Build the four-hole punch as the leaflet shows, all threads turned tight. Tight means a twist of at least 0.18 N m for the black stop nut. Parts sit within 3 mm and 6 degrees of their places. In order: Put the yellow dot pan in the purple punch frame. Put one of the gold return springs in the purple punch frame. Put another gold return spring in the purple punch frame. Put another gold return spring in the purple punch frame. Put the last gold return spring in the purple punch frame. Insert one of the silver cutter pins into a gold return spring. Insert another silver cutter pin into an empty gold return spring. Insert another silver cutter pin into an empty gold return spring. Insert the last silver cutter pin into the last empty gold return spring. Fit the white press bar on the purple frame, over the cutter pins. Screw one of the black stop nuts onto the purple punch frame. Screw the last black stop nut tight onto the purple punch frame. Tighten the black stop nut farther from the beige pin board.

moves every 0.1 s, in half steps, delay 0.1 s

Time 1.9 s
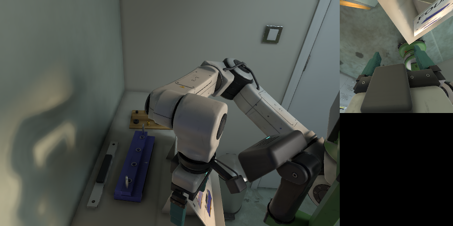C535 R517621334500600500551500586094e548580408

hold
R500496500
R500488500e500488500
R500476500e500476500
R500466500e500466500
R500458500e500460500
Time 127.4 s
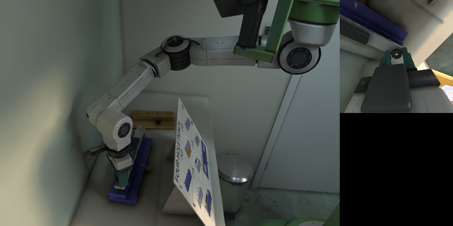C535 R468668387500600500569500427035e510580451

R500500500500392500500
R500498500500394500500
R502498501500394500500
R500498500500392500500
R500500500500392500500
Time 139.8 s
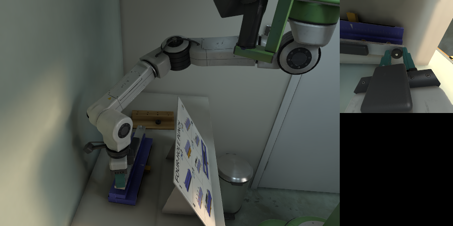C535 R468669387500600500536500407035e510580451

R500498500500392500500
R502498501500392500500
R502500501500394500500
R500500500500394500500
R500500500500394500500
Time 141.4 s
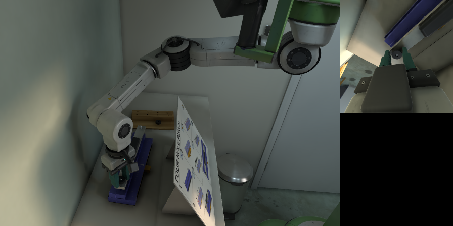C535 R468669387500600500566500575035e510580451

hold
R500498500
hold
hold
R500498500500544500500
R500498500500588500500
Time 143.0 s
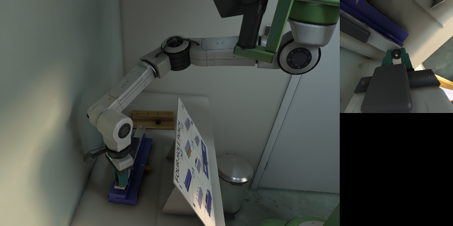C535 R468669387500600500543500410027e510580451

R500498500500608500500
R500498500500606500500
R500498500500606500500
R500498500500608500500
R500498500500608500500e500504500
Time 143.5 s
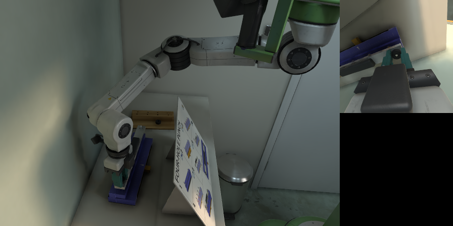C535 R468669387500600500449500414027e510580451

R500498500500606500500
R500498500500606500500
R500498500500608500500
R500498500500608500500
R500498500500600500500
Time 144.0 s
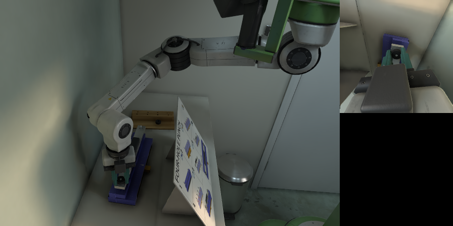C535 R468669387500600500401500485027e510580451

R500498500500564500500
hold
hold
hold
R500498500500500500510
hold
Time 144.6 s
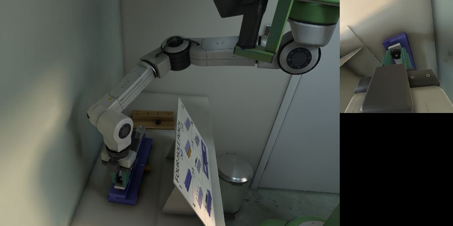C535 R468669387500600500405500532027e510580451

hold
hold
hold
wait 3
R502468501
R502436507500494500500
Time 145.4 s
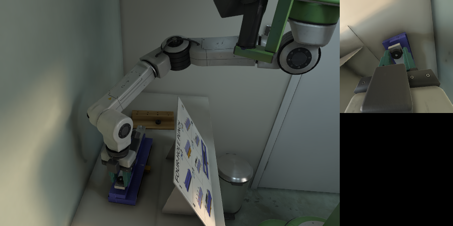C535 R468669387500600500405500532037e510580451

R505420526500476500500
R513428550500456500506
R518458576500432500500
R524492594501414498500
R526512602501408498500
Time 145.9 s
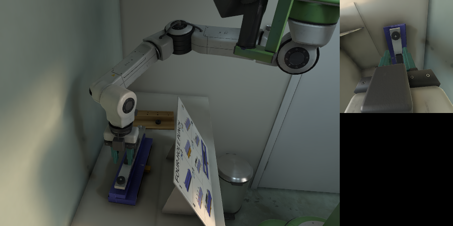C535 R471653397499600500400499502037e513569463

R527516603500406500500
R527516603500406500500
R526516602500404500500
R526514602501404498500
R526516602501406498500
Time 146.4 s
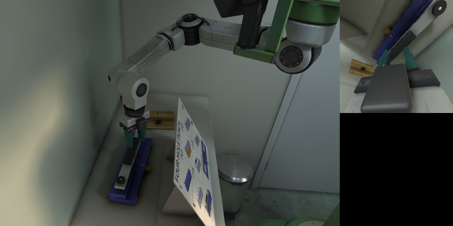C535 R477656424500600500433499425043e525569486

R526516602500406500500
R526516602500404500500
R527514603500404500500
R526514602500404500500
R526514602500406500500
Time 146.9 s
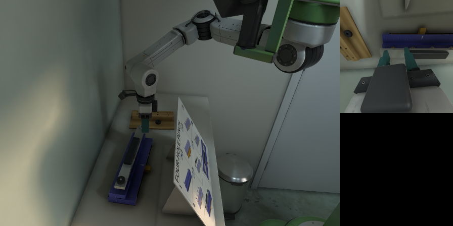C535 R484661451500600500514500401043e540569503

R526516602500406500500
R526516602500404500500
R526516602500404500500
R526524602502406501500
R525536597502410501500
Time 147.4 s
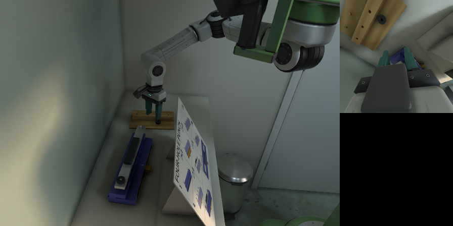C535 R491665479500600500585500447043e557570514

R518556576500428500500
R513572552500450500500
R508570526500472500500
R504556511
R500532503503496500500
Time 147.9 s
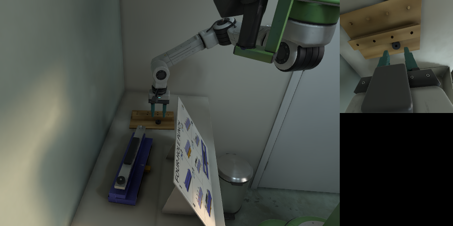C535 R496680496500600499600500501043e564580516

hold
R498498499500500500500
hold
hold
R500512500
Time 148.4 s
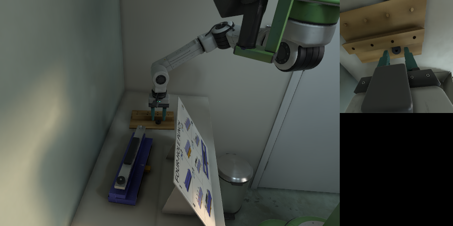C535 R496684497500600500600500502043e564583515

R500524500
R500528500
R500522500
hold
R500504500
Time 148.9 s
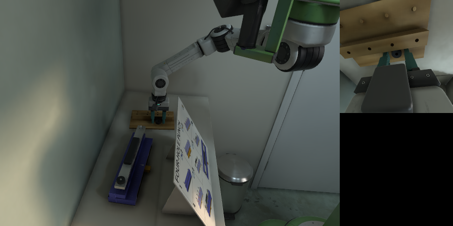C535 R496689497500600500600500502043e563586514

hold
R500500500500500500460
R501498498500500500460
R501498498500500500460
hold
hold
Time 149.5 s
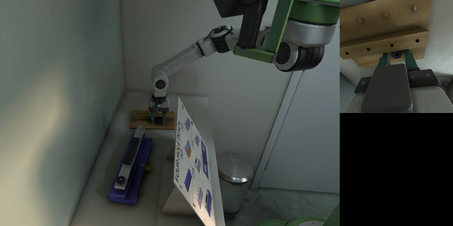C535 R496690497500600500600500502038e563586514

R500500500500500500466
hold
hold
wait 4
R500468500
R498434496500496500500
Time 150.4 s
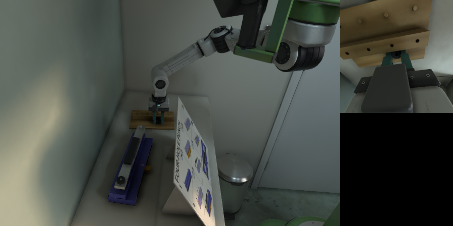C535 R496688496500600500600500502027e563585515

R492414481500476500500
R483414462500454500500
R473428442500430500500
R467444427500412500500
R465454421498406499500
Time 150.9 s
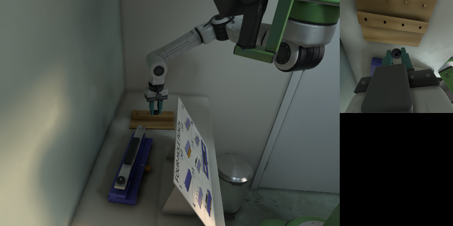C535 R491669487500600500591500541027e561573515

R464454422500406500500
R464454422500404500500
R465456423500404500500
R465470426500408500500
R469490434500418500500
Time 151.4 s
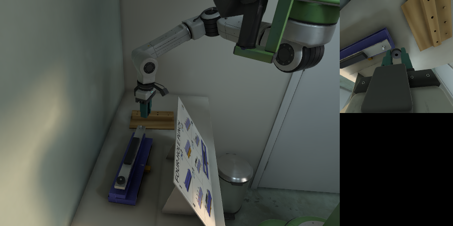C535 R482657467500600500527500596027e548567508

R481520456500448500500
R492538481500478500500
R498532496500494500500
hold
hold
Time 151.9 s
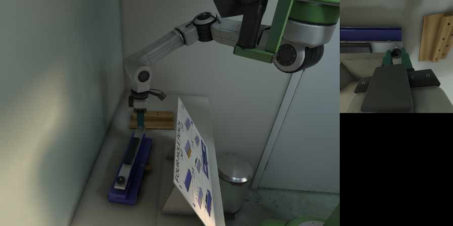C535 R478663459500600500494500600027e540571502

hold
R502504501
R503510500
R501516498
R500516500
R500512500
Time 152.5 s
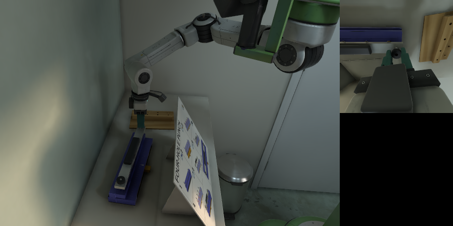C535 R478665459500600500494500600027e540573502

hold
hold
hold
R500504500
R500510500
hold
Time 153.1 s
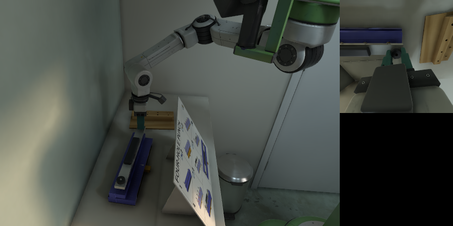C535 R478667459500600500494500600027e540574502

R501502498500506500500
R501502498500542500500
R501502498500582500500
R501502498500604500500
R501502498500608500500
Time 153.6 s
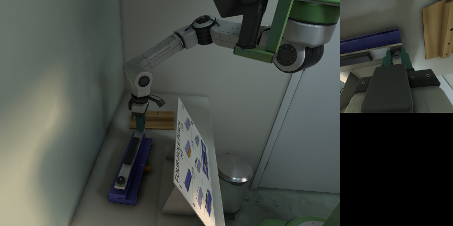C535 R478667459500600500524500597027e540574502

R500502500500608500500
R500502500500608500500
R500502500500608500500e502506501
R500502500500608500500
R500502500500608500500
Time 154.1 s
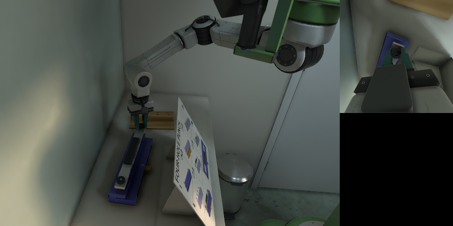C535 R478667459500600500594500535027e540575502

R500502500500608500500
R500502500500608500500
R502502501500608500500
R502502501500608500500
R502502501500608500500e500506500
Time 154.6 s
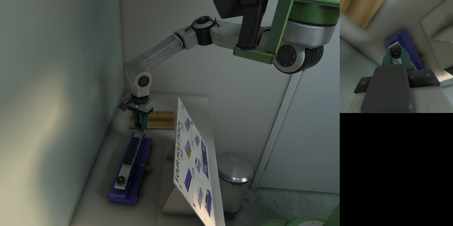C535 R478668459500600500575500434027e540575502

R503502500500610500500
R503502500500610500500
R503502500500608500500
R503502500500608500500
R503502500500608500500
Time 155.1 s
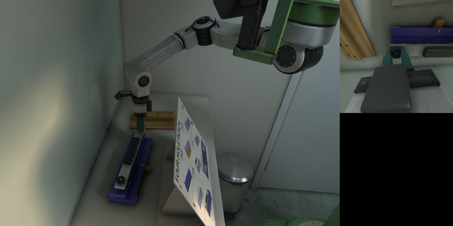C535 R478668459500600500496500400027e540575502

R503502500500608500500
R503502500500608500500e504510501
R503502500500608500500
R503502500500608500500
R503502500500608500500
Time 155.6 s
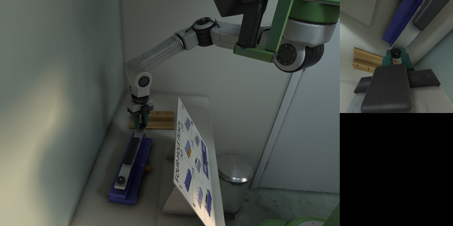C535 R478668459500600500415500448027e540576502

R503502500500608500500
R501502498500608500500
R501502498500608500500
R501502498500602500510
R501502498500564500508
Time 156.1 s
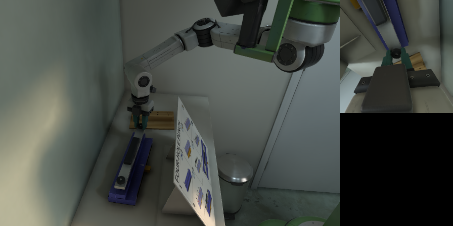C535 R478668459500600500409500542027e540577502

R501502498500524500500
hold
hold
hold
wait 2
R500498500500458500500
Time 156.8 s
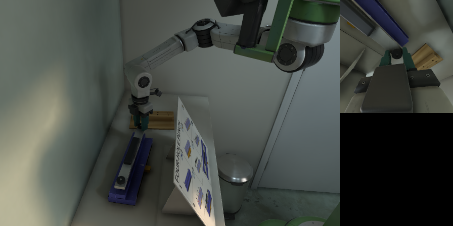C535 R478668459500600500425500566035e540577502

R500498500500414500500
R500498500500394500500
R500500500500392500500
R500500500500394500500
R500498500500394500500
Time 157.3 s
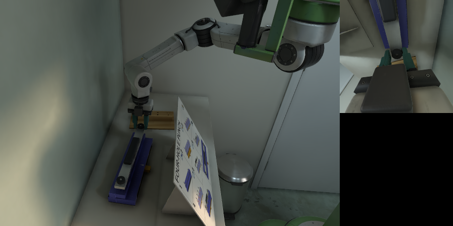C535 R478668459500600500400500502035e540577502

R500498500500394500500
R501500498500392500500
R501500498500392500500
R500498500500394500500
R500500500500394500500
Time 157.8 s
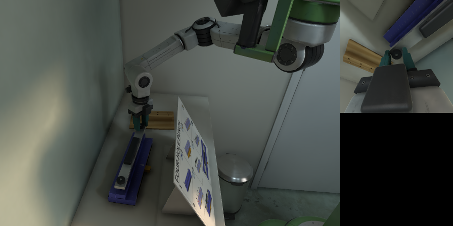C535 R478668459500600500443500418035e540576502

R500500500500392500500
R500500500500392500500
R500498500500394500500
R500500500500394500500
R500500500500394500500
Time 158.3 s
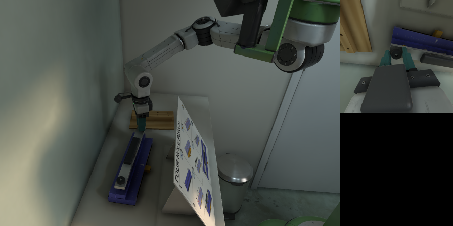C535 R478668459500600500545500411035e540575502

R500500500500394500500
R500498500500392500500
R501498498500392500500
R501500498500394500500
R500500500500394500500
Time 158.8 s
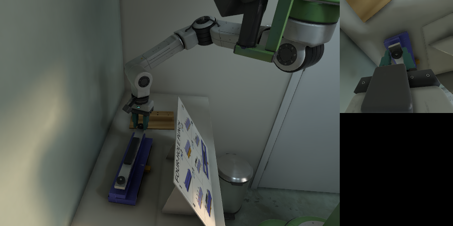C535 R478668459500600500598500478035e540575502

R500500500500392500500
R500498500500392500500
R500498500500394500500
R500498500500394500500
R500500500500392500500
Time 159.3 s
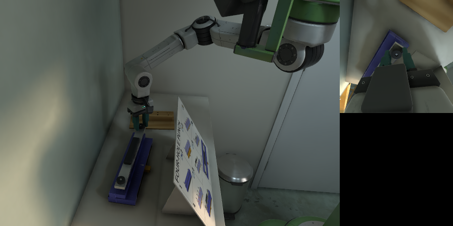C535 R478668459500600500572500569035e540575502

R500500500500392500500
R500500500500400500500
R501498498500438500500
R501498498500476500500
hold
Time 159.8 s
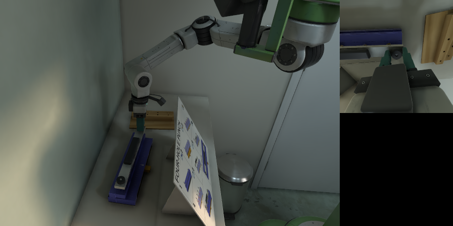C535 R478668459500600500495500600035e540575502

R502500501502500501465
hold
hold
hold
hold
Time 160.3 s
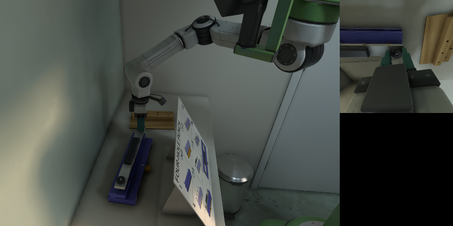C535 R478668459500600500493500600028e540574502

hold
hold
hold
R500498500498544499500
R500500500498588499500
R500500500500606500500
